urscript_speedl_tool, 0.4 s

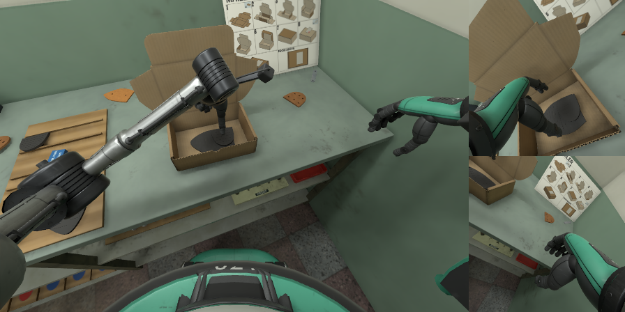R 359 328 266, 0 100 0, -30 0 95, 60, tips 15 9 124, 21 85 126, 4 84 125, -13 85 122, -27 87 109. L -50 363 373, 0 100 1, 32 1 -95, 90, tips 15 6 125, 23 -99 126, 7 -99 126, -10 -41 66, -21 -39 60. Base. Head 0 50. Camera 478, 0 84 55, 100 0 0

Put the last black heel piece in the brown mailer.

speedl(in_tool([0.000, 0.000, 0.000, 0.00, 0.00, 0.00]), a=5) # right
rq_move(95) # right
set_thumb([0.000, 0.000, 0.000]) # right
set_index([0.000, 0.000, 0.000]) # right
set_middle([0.000, 0.000, 0.000]) # right
set_ring([0.000, 0.000, 0.000]) # right
set_little([0.000, 0.000, 0.000]) # right
speedl(in_tool([-0.225, 0.007, -0.012, -0.01, -0.02, -0.51]), a=5) # left
rq_move(15) # left
set_thumb([0.000, 0.000, 0.000]) # left
set_index([0.000, 0.000, 0.000]) # left
set_middle([0.000, 0.000, 0.000]) # left
set_ring([0.000, 0.000, 0.000]) # left
set_little([0.000, 0.000, 0.000]) # left
set_base([0.000, 0.000, 0.000])
set_head([0.00, 0.00])
